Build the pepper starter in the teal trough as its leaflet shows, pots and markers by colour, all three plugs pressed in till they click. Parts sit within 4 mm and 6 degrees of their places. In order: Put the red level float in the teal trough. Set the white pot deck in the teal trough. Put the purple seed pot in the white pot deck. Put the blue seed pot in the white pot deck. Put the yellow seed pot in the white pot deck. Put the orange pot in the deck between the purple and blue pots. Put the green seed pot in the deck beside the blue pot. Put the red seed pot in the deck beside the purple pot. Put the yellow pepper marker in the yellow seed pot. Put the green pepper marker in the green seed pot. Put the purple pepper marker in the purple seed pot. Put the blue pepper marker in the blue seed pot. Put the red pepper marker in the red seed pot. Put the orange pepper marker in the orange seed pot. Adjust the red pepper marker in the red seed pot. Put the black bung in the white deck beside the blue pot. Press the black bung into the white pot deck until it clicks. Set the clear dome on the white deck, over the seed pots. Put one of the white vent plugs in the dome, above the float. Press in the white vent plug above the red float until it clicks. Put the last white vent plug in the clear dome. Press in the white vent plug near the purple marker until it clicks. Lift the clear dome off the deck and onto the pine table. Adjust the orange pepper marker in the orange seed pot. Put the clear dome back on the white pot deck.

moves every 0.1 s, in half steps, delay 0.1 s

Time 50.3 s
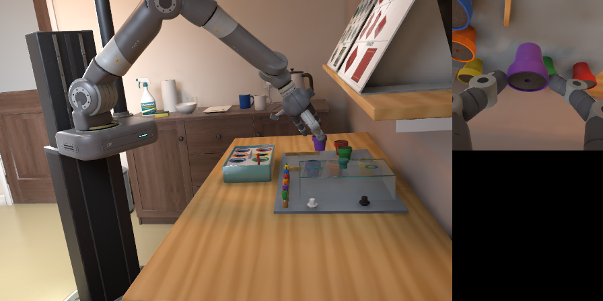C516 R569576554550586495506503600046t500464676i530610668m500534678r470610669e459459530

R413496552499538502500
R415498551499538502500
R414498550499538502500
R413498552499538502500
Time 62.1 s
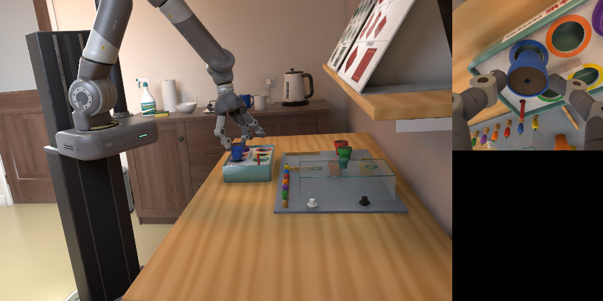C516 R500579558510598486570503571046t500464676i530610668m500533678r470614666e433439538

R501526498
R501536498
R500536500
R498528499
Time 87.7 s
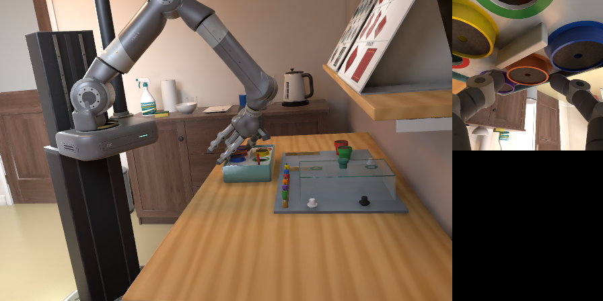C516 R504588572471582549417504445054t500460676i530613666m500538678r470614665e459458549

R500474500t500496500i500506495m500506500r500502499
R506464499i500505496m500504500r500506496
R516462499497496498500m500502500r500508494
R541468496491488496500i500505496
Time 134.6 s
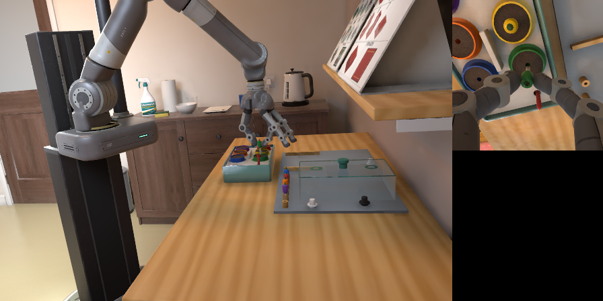C516 R521578554500600500586500449013t500480676i530611668m500516678r470611667e446447535

hold
R500502497502500501500
R500504497502500504500
R501504498
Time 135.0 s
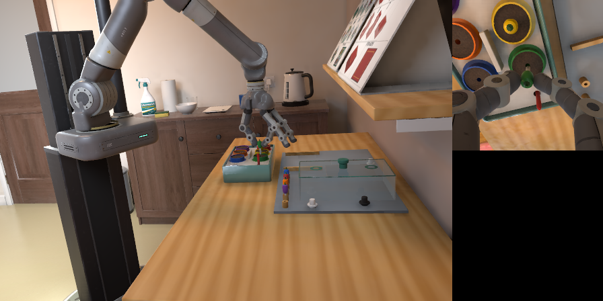C516 R521578554499600501586501449013t500480676i530611668m500516678r470611667e447448534

R500506500500500503500
R498508499
R498512499
R500514500
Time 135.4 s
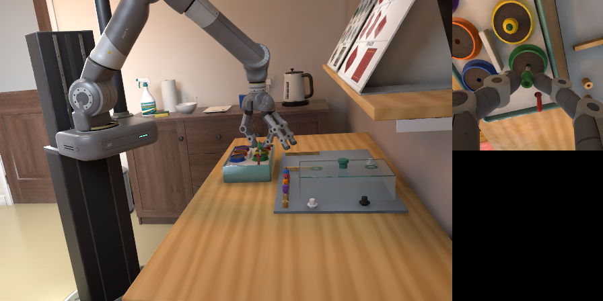C516 R521580554497600501586503449013t500480676i530611668m500516678r470611667e449449534

R500516500
R500518500
R498518499
R500512500
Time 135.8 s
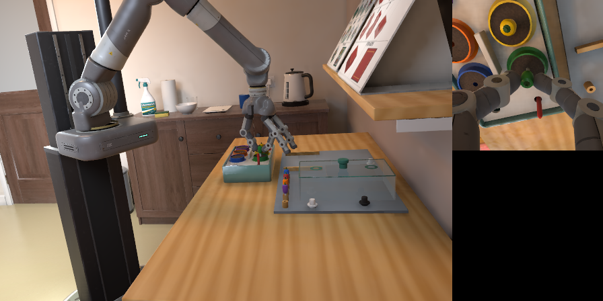C516 R521583554497600501586503449013t500480676i530611668m500516678r470611667e450450534

R500504500
hold
hold
Rm500497499
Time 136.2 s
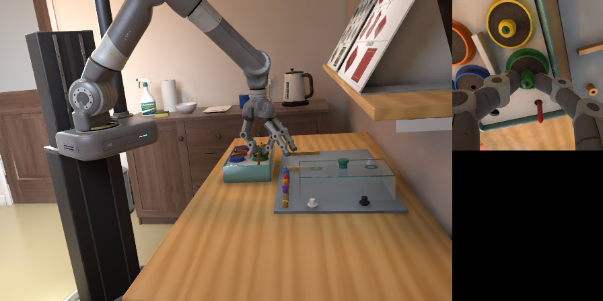C516 R521585554497600501586503449013t500480676i530611668m500516678r470611667e451451534

Rt500501500m500499500
Rt500499500m500501500
Rt500498500m500502500
Rt500496500m500503500
Rt500496500m500504500
Rt500498500i500503498r500503498
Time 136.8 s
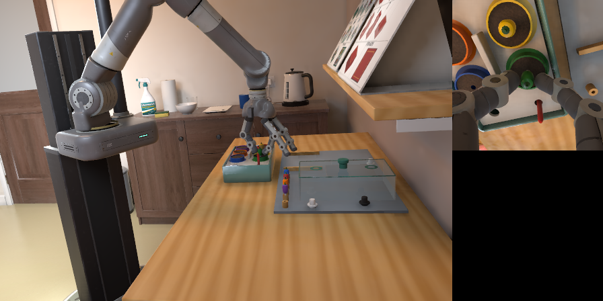C516 R521585554497600501586503449020t500477676i530611668m500520678r470611667e451451534

Rt500499500i500508494r500508494
Ri500510492r500510492
Ri500510493r500510493
Ri500507495r500507495
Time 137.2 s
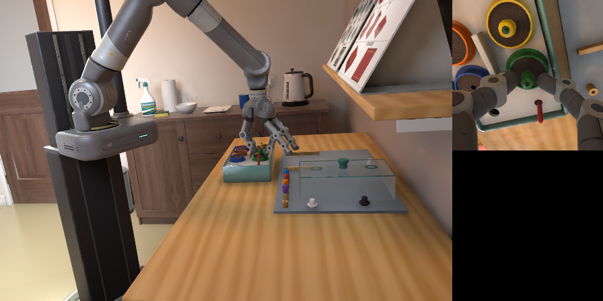C516 R521585554497600501586503449022t500476676i530619662m500522678r470619662e451451534

Ri500504497
Rr500502498
hold
R500498500i500502498
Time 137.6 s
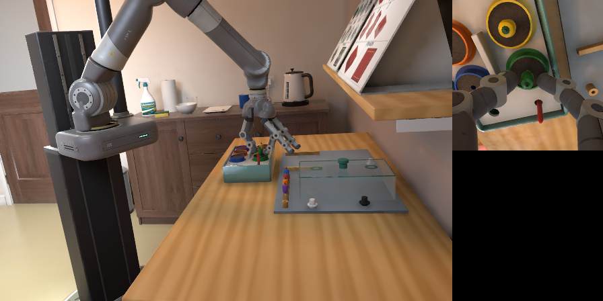C516 R521585554497600501586503449023t500476676i530623659m500522678r470624658e451451534

R500488500
R500476500i500503497
R500466500
R501466496
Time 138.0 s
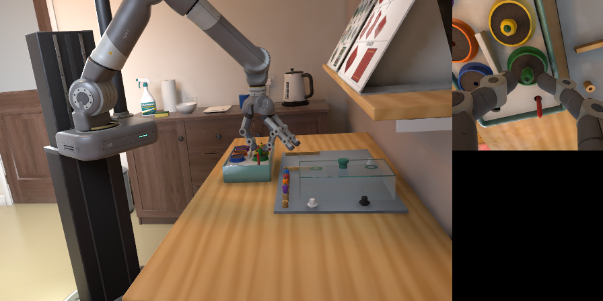C516 R521581554497600501586503449023t500476676i530622659m500522678r470624657e449450534

R503470477
R506480456503502500500i500504496
R511490430504504498500
R514498410
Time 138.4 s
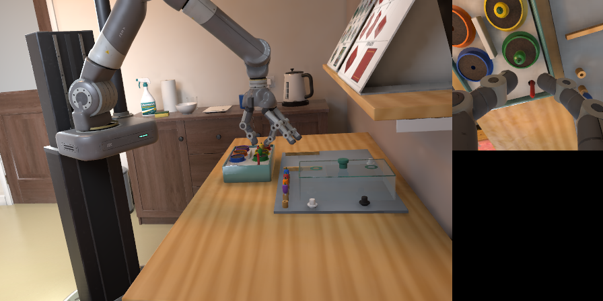C516 R522576547498600502586503448023t500476676i530622659m500522678r470625657e446447532

R515500401501506498500e499508452
R517502399502508497500e499510449
R515502398504506498500
R515502398504506498500
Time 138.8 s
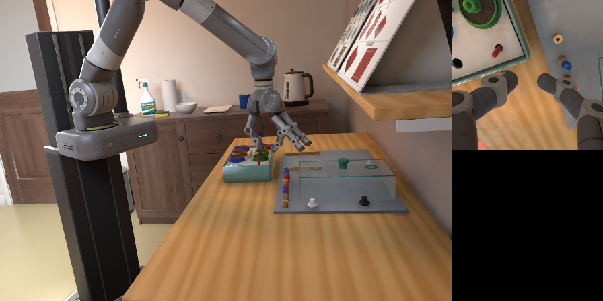C516 R526576525500600504583503445023t500476676i530622659m500522678r470625657e445449522

R515502398502508497500
R515502398502508497500
R515506398502506497500
R514514403502506497500
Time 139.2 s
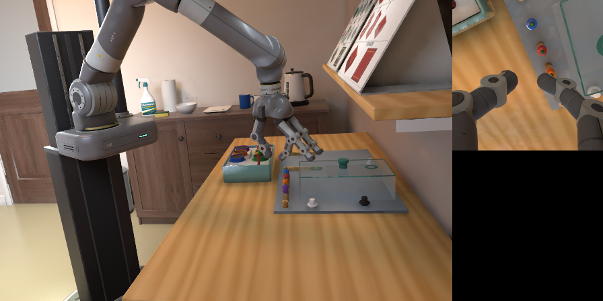C516 R529576502502600507580503440023t500476676i530622659m500522678r470625657e446453512

R512526419502504497500
R510532437500504497500
R506532462
R502528484
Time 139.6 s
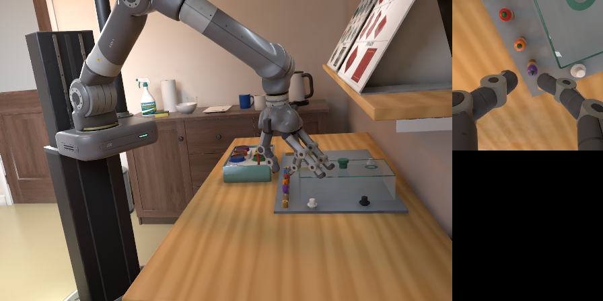C516 R532582486503600508578503438023t500476676i530622659m500522678r470625657e449460503

R499516494
hold
hold
hold
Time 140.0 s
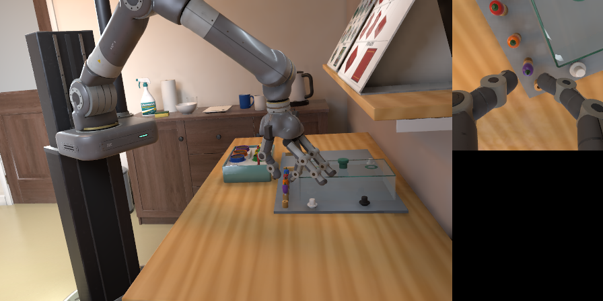C516 R532585484504600508578502438023t500476676i530622659m500522678r470625657e450462501

hold
R500500500
R500504500
R502514501
R502524501
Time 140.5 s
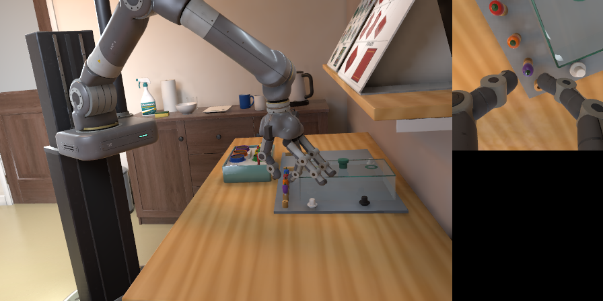C516 R532586484504600508578502438023t500476676i530622659m500522678r470625657e450462501

R500530500501500498500
R499530502t500501500m500499500
R500524500
R500516500
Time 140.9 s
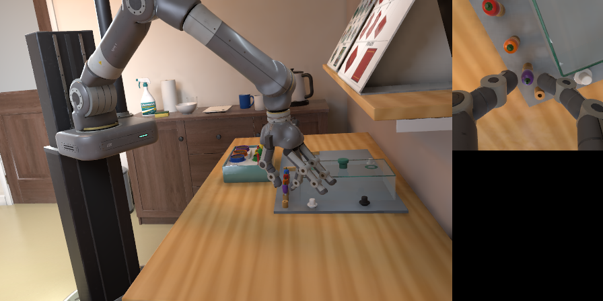C516 R532592485504600508578502438022t500476676i530622659m500521678r470625657e452464500

Rt500501500
hold
Rt500504500i500503498m500495500
Rt500505500m500494500
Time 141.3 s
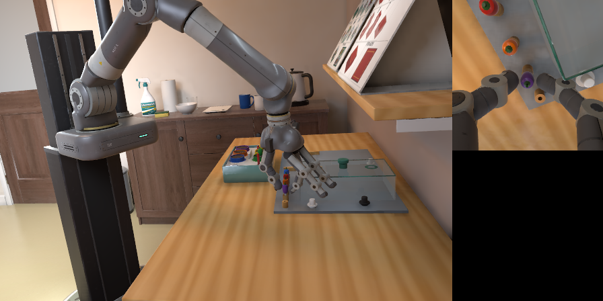C516 R532593485504600508578502438020t500477676i530622659m500521678r470625657e453465500

Rt500505500m500494500
Rt500501499m500498499
Rt500502499i500496503m500495498r500496504
Ri500493506r500494505
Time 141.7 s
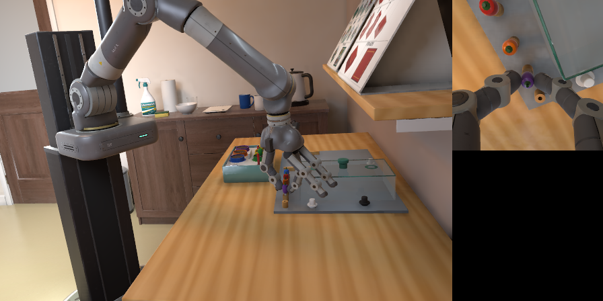C516 R532593485504600508578502438014t500480676i530624657m500517679r470625657e453465500

Rt500504499i500493506m500494498r500493506
Ri500494505r500492506
Ri500493505r500492506
R500498500
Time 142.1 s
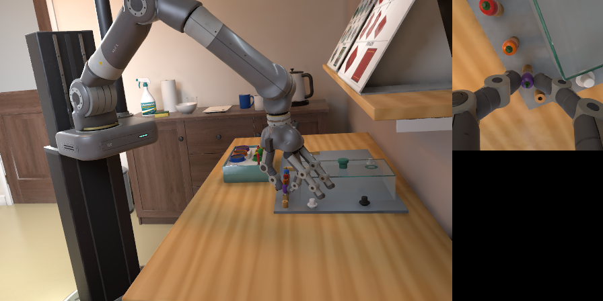C516 R532593485504600508578502438013t500480676i530615664m500517678r470615665e453465500

R500488500
R499478502i500497502r500498502
R493470502
R485466506
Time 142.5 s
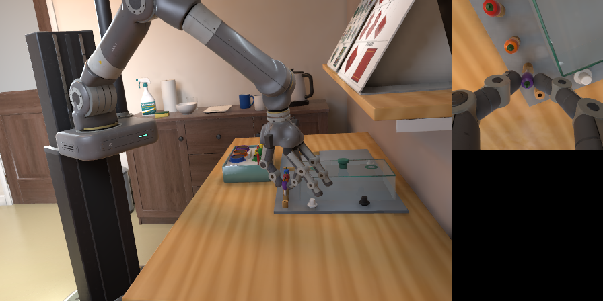C516 R532590485504600508578502438013t500480676i530611667m500517678r470612667e452464500

R472464524502504501500r500501499
R460464542502510501500
R457466566499516502500
R461472584499520502500r500499500
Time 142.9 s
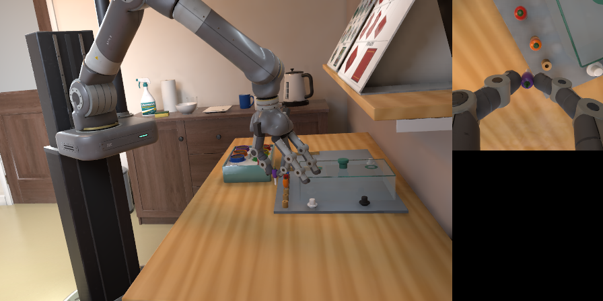C516 R525582492505600508575502434013t500480676i530611668m500517678r470612667e446456504

R468480594500524500500
R473484598500526500500
R477488599502528501500
R482492602502528501500
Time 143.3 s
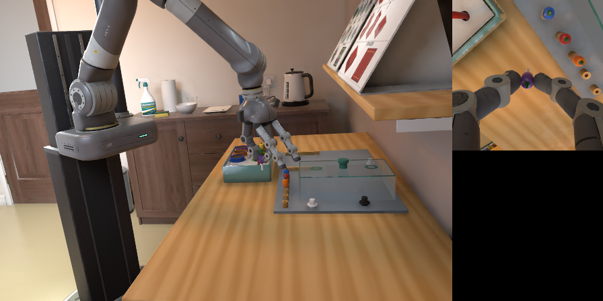C516 R518578513507600507561501421013t500480676i530611668m500517678r470611667e439446517

R483494601500530500500
R483494601500530500500
R483494601500530500500
R485494602500532500500
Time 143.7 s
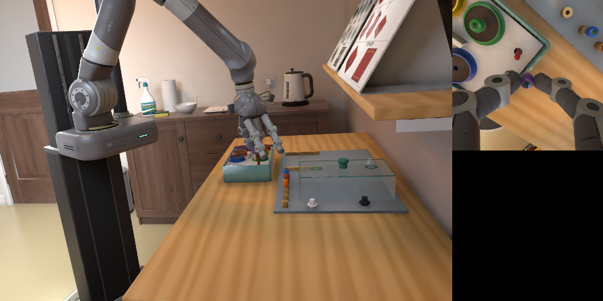C516 R514577535508600505541501409013t500480676i530611668m500517678r470611667e436442529

R485494602502532501500
R483494601502530501500
R483494601500528500500
R483494601500528500500
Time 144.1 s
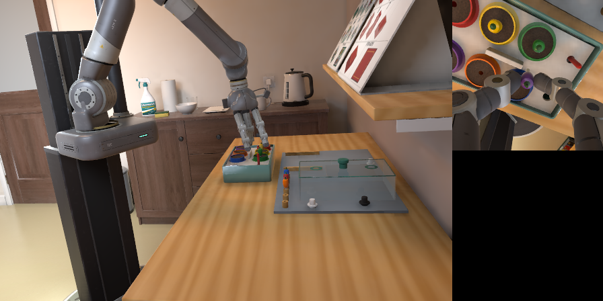C516 R511575558509600503518501402013t500480676i530611668m500517678r470611667e434439541

R483494601500526500500
R486496597500522500500
R487502586500518500500
R488508571501514498500
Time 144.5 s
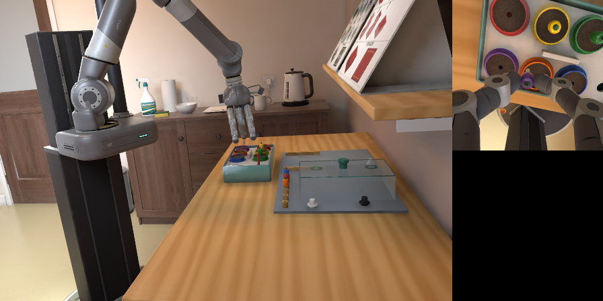C516 R508574580509600501499501400013t500480676i530611668m500517678r470611667e433439551

R493516545501508498500
R496520522500504500500
R498514506502502501500
hold
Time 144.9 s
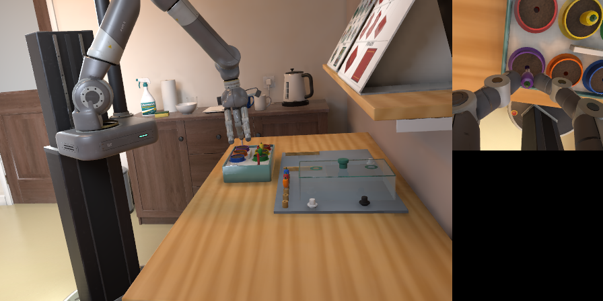C516 R506578589509600500493501400013t500480676i530611668m500517678r470611667e435441557

R498500499500500500500
R500500500e502500494
hold
hold
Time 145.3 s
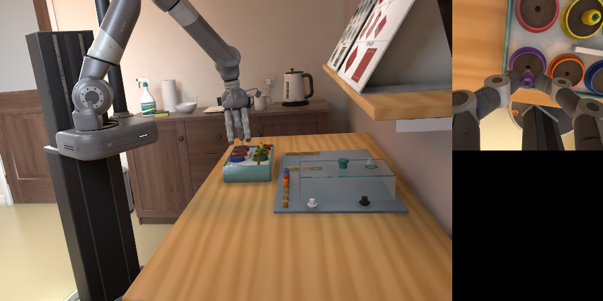C516 R506578589509600500493501400013t500480676i530611668m500517678r470611667e435441557

R501504498
R501508498
R501512498
R500512500
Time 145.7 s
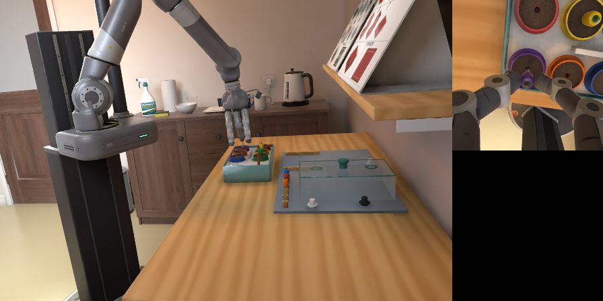C516 R506579588509600500493501400013t500480676i530611668m500517678r470611667e436442557

R499514502
R500516500
R498518499
R498518499
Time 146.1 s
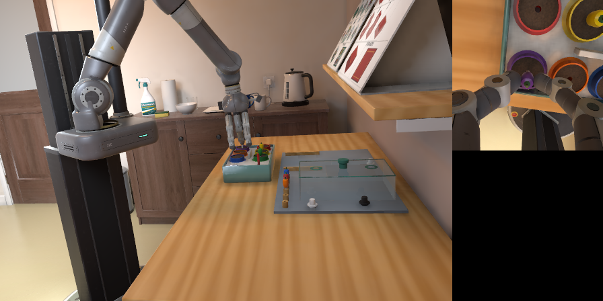C516 R506583588509600500493501400013t500480676i530611668m500517678r470611667e439443558

R500512500
R500502500501500498500
R500500500
hold
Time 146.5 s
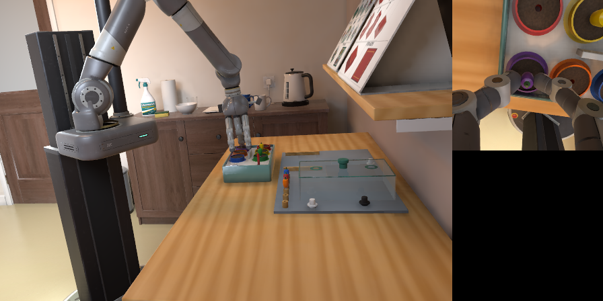C516 R506585588510600501493501400013t500480676i530611668m500516678r470611667e439444558

hold
hold
Rt500502499m500498499
Rt500501500m500499500
Rt500498500m500501500
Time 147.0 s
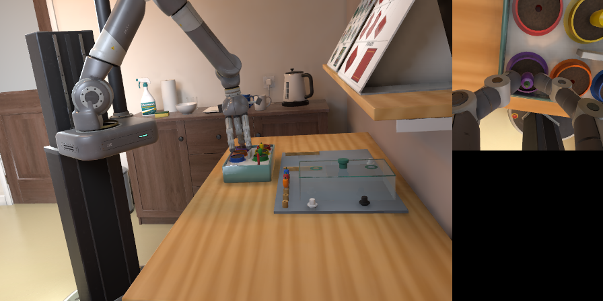C516 R506585588510600501493501400013t500480676i530611668m500517678r470611667e439444558

Rt500497500m500503500
Rt500495500m500504500
hold
Rt500498500i500506496m500503500r500506496
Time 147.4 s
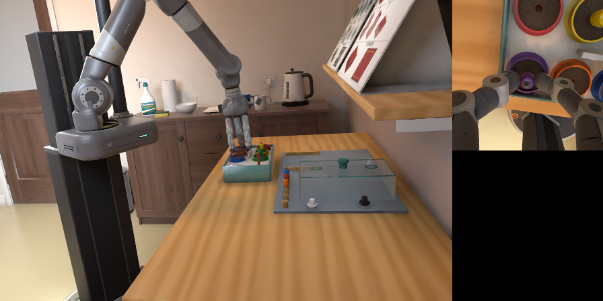C516 R506585588510600501493501400020t500477676i530611668m500520678r470611667e439444558

Ri500510493r500510493
Ri500511492r500511492
Ri500508493r500508494
Ri500505496r500505496
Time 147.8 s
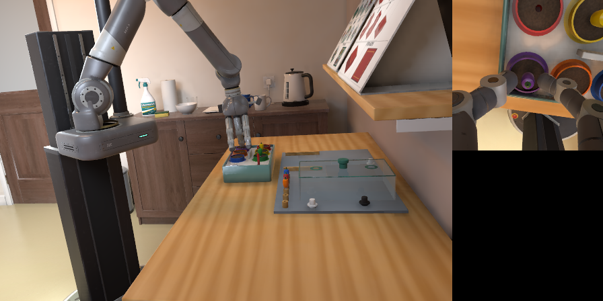C516 R506585588510600501493501400023t500476676i530621661m500522678r470621660e439444558

hold
Ri500502498r500501499
hold
hold
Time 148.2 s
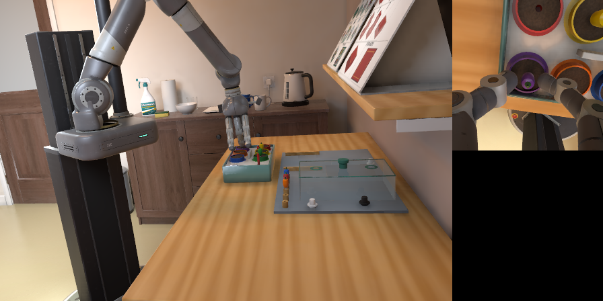C516 R506585588510600501493501400023t500476676i530624657m500522678r470624657e439444558

hold
Rr500502498
hold
R500492500
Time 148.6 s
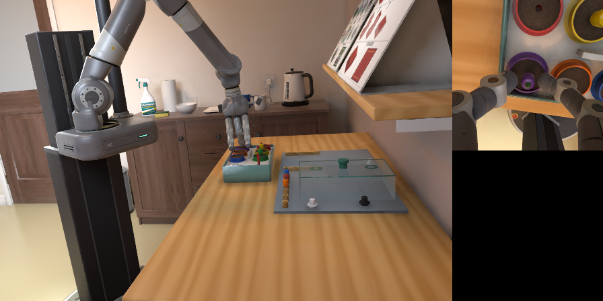C516 R506585588510600501493501400023t500476676i530624657m500522678r470623659e439444558

R500480500
R498468499
R498464499r500503497
R504462488500504500500
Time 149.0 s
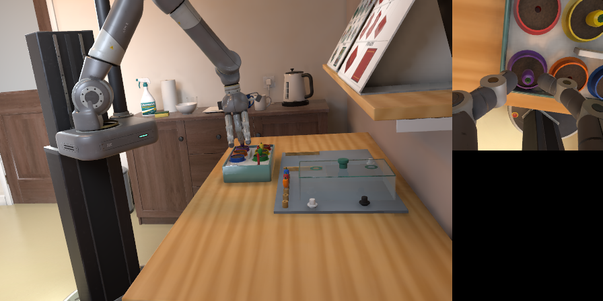C516 R506581588510600501493501400023t500476676i530624657m500522678r470623659e437442557

R516466467500510500500
R528476441500520500500
R536494420500530500500
R540506412500534497500
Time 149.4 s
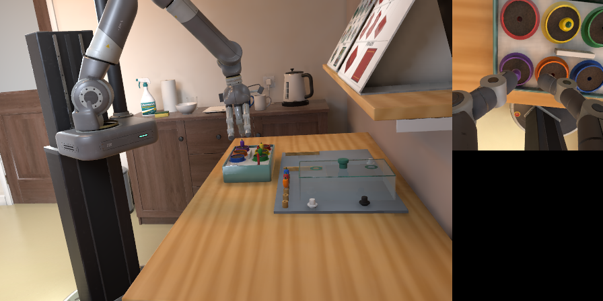C516 R509574581510599500484501401023t500476676i530624657m500522678r470622659e433440554

R537510415500536497500
R534510420500538497500
R534510423498538496500
R534510426498538496500
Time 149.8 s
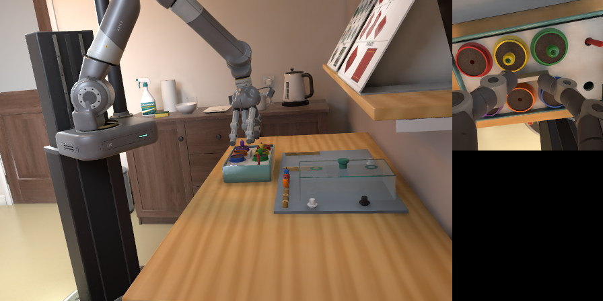C516 R518576562511599497458502409023t500476676i530624657m500522678r470622659e437442550

R533510424497538498500
R533510424497536498500
R534510426497536498500
R535510421497538498500
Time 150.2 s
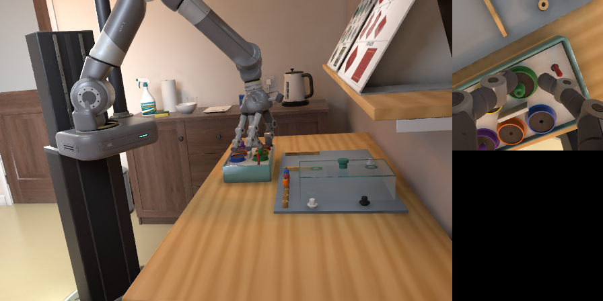C516 R525578545511599492433502425023t500476676i530624657m500522678r470622659e443445549

R537510415497538498500
R537512415497534498500
R534518423497528498500e535528477
R528522441498520496500e531524479
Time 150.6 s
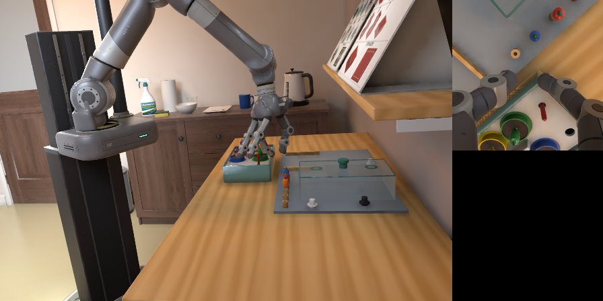C516 R534580527510599487415501447023t500476676i530624657m500522678r470622659e450450546

R516522462500512497500
R508516483498506499500
R504508495
hold
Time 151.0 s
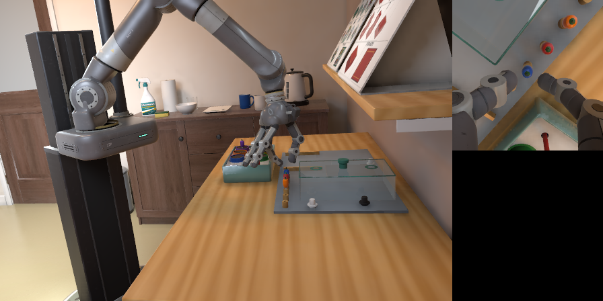C516 R538585518509599486410502457023t500476676i530624657m500522678r470622659e456455543

R497498500500500500500
hold
hold
R500510500
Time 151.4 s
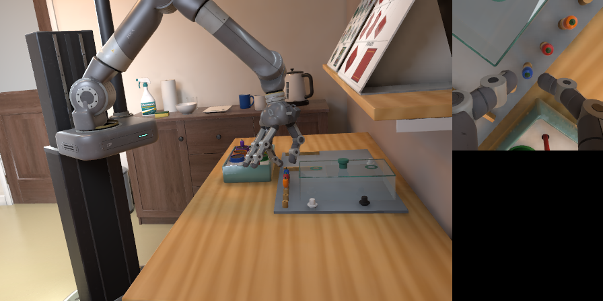C516 R538585518509599485410502457023t500476676i530624657m500522678r470622659e456455543

R499518502
R499526502
R500530500t500501500m500498500r500502498
R500528500t500504499i500497503m500495498r500500499
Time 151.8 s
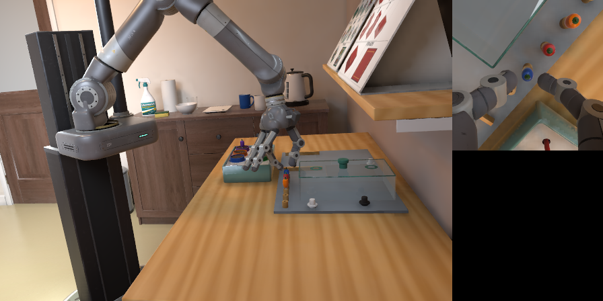C516 R538589518509599485410502457023t500476676i530624657m500522678r470622659e458456543

R500520500t500501500i500501500m500499500r500502498
R500510500t500501500r500505496
Ri500501499m500501501r500503497
R500500500r500504496
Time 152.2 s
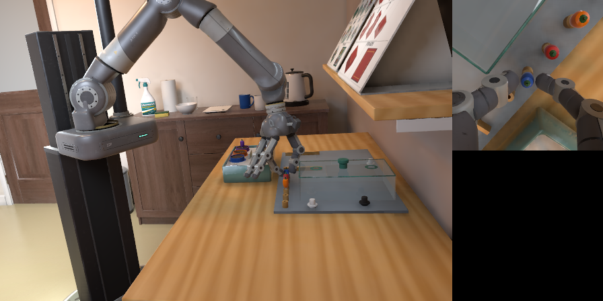C516 R538593518509598485410502457019t500477676i530625657m500520678r470621661e460459543

Rt500504500m500496500
Rt500505500m500495500
Rt500505500m500494500
Rt500501499m500498499
